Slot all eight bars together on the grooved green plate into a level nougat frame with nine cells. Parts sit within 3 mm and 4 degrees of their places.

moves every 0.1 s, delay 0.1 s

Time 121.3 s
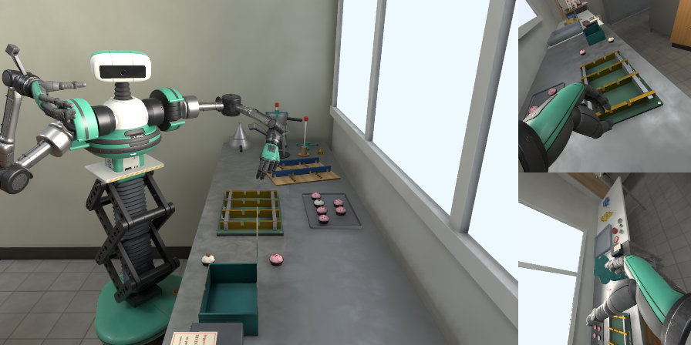C520 R372537518600503507505540408096t515488623i521606624m504606625r487607622l472604602e295606545 L504636629474596495496504600017t515469624i524437625m506437625r490460566l478461560e465580721

L531500542501495485500
L531500542501495485500
L531499542501494484500
L531500541501494484500
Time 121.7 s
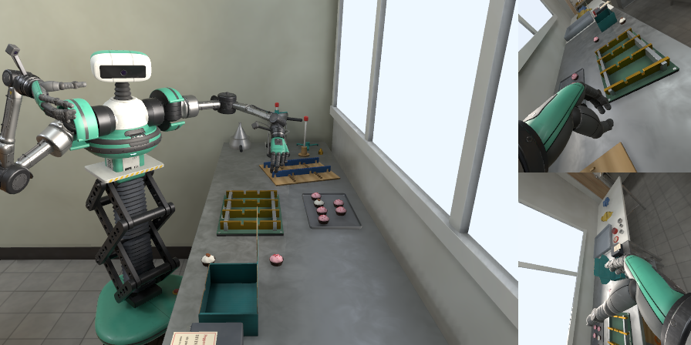C520 R372537518600503507505540408096t515488623i521606624m504606625r487607622l472604602e295606545 L517636645493600495490505599017t515469624i524437625m506437625r490460566l478461560e460580729

L531501541501495485500
L531500541501495485500
L532500542501495485500
L531501542501494485500
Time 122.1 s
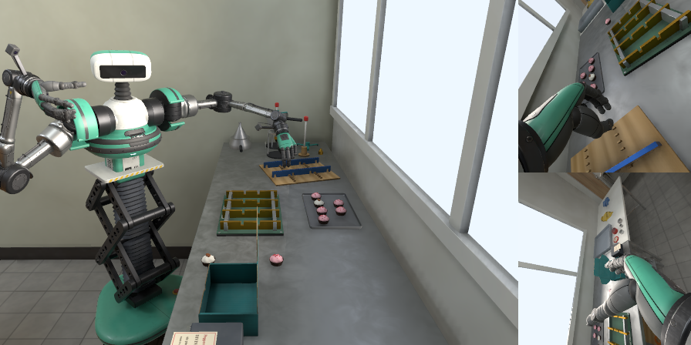C520 R372537518600503507505540408096t515488623i521606624m504606625r487607622l472604602e295605545 L532636662516599496483507598017t515469624i524437625m506437625r490460566l478461560e455579736

L530502540501494485500
L528505536501495486500
Re500499500 L522511529500496489500e497505503
L515518519500498493500
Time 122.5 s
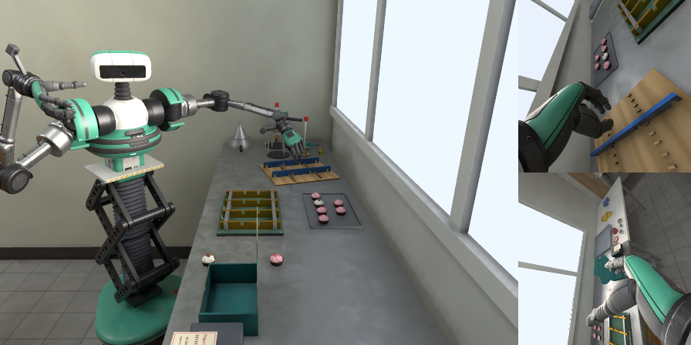C520 R372536518600503507505540408096t515488623i521606624m504606625r487607622l472604602e295605545 L547638680539592499477511597017t515469624i524437625m506437625r490460566l478461560e451580740

L508519510500499496500
L503517505
L500509501
L500503500
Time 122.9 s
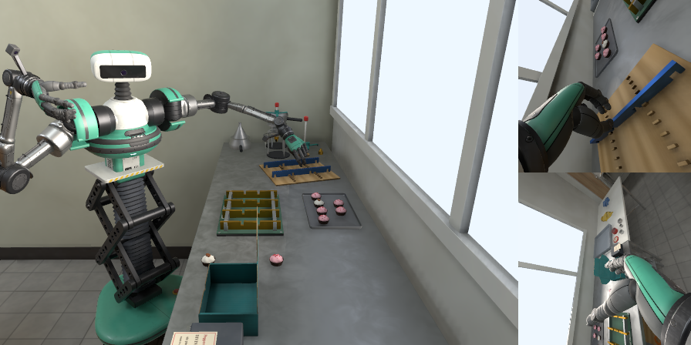C520 R373537518600503507505540408096t515488623i521606624m504606625r487607622l472604602e295605545 L550644685543590499476512596017t515469624i524437625m506437625r490460566l478461560e452581739

hold
hold
hold
L500501500
L501503500500499500500
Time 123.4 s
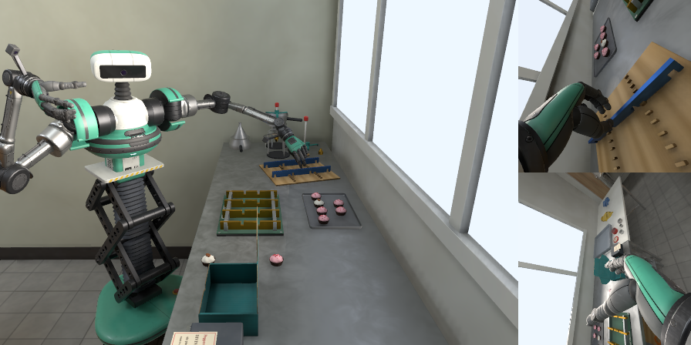C520 R372537518600503507505540408096t515488623i521606624m504606625r487607622l472604602e295605545 L551645684544590499476512596017t515469624i524437625m506437625r490460566l478461560e452581739

L502504501
L502504501
L502505501
L501505500501500499500
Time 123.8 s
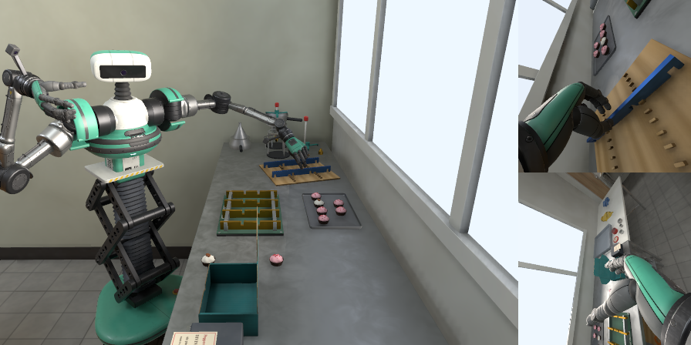C520 R372537518600503507505540408096t515488623i521606624m504606625r487607622l472604602e295605545 L551647685543590500475512596017t515469624i524437625m506437625r490460566l478461560e453581738

L500505500
L500505500500500500500
L500506500
L500506500
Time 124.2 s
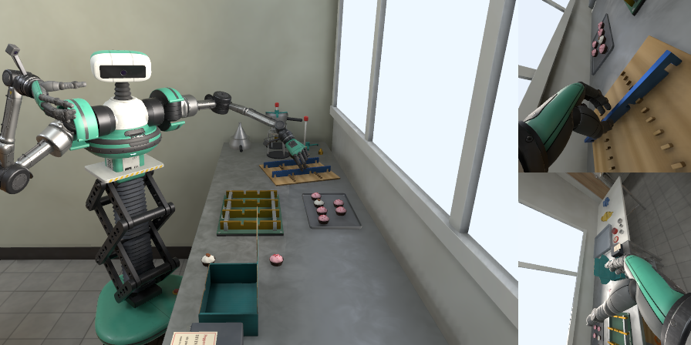C520 R372537518600503507505540408096t515488623i521606624m504606625r487607622l472604602e295605545 L552650685544590500475512596017t515469624i524437625m506437625r490460566l478461560e453581737

L500505500
L500505500
L500504500
hold
